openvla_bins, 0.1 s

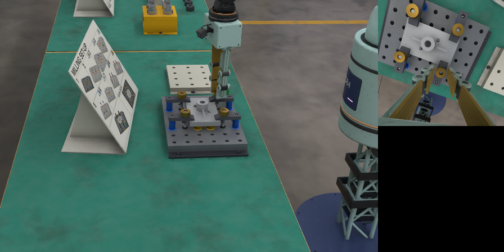R 97 -123 1812, -3 86 50, -33 -48 81, 37. Camera 904, 3 -86 -50

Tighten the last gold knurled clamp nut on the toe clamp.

128 128 128 129 101 112 54
